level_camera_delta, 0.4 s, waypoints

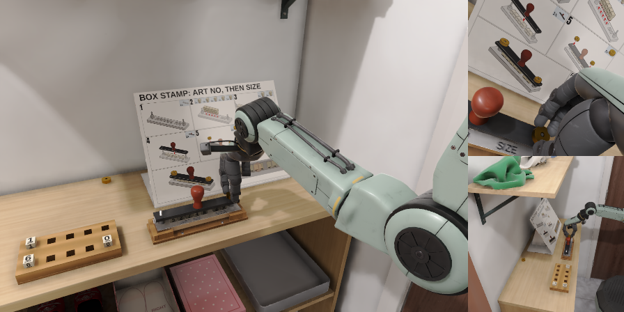R 6 442 684, 0 100 -1, -20 1 98, 16, tips 17 38 148, 31 74 150, 8 72 148, -13 52 67. Camera 508, 1 45 89, 100 -3 0

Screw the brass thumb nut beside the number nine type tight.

R500499501499475500503t500498499i500502500m500501500r500500500
